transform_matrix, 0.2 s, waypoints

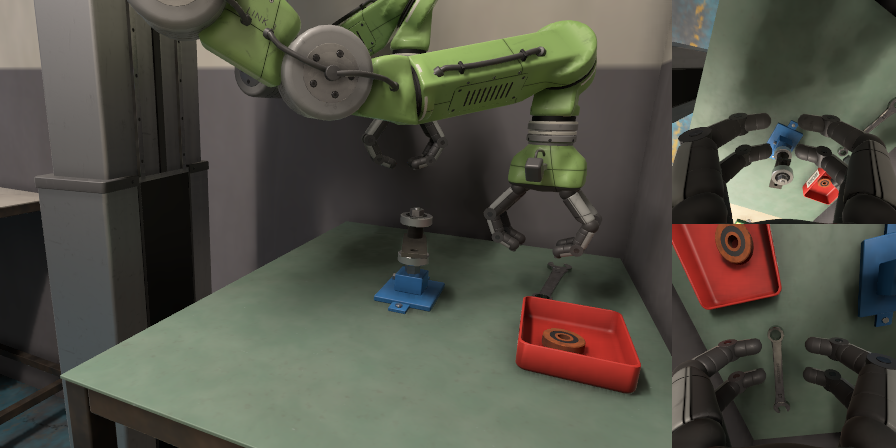R 505 16 74, 2 0 -100, -94 34 -2, 42, tips 18 -29 130, 18 29 131, -18 28 131, -18 -28 130. L 299 119 164, 0 -1 -100, 96 28 0, 26, tips 18 21 131, 18 -21 131, -18 -20 130, -18 20 131. Base. Camera 373 -645 260, -22 94 -25, 97 24 3
right matrix: -0.340 -0.940 0.022 0.505 -0.941 0.340 -0.001 0.016 -0.007 -0.021 -1.000 0.074; gripper: 0.042; thumb: 0.018 -0.029 0.130; index: 0.018 0.029 0.131; middle: -0.018 0.028 0.131; ring: -0.018 -0.028 0.130
left matrix: -0.277 0.961 0.002 0.299 0.961 0.277 -0.005 0.119 -0.006 0.001 -1.000 0.164; gripper: 0.026; thumb: 0.018 0.021 0.131; index: 0.018 -0.021 0.131; middle: -0.018 -0.020 0.130; ring: -0.018 0.020 0.131
base: 0.000 0.000 0.000

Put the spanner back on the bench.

right matrix: -0.340 -0.941 0.012 0.488 -0.941 0.340 -0.005 0.006 0.000 -0.013 -1.000 0.113
left matrix: -0.277 0.961 0.004 0.299 0.961 0.277 -0.004 0.119 -0.005 0.003 -1.000 0.165; ring: -0.018 0.020 0.130
